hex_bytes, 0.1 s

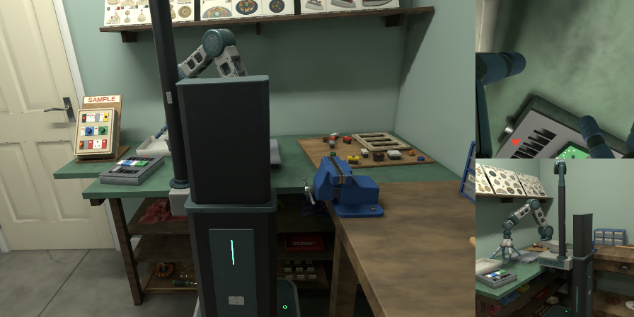R -298 438 1306, -10 99 4, -44 -1 -90, 85, tips 0 -52 157, 124 0 138, 0 52 157, -124 0 139. Base. Camera 539, -2 37 93, 100 6 0

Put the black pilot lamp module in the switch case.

9017127E581A80D878784800800800800800800800800800800800800800800800
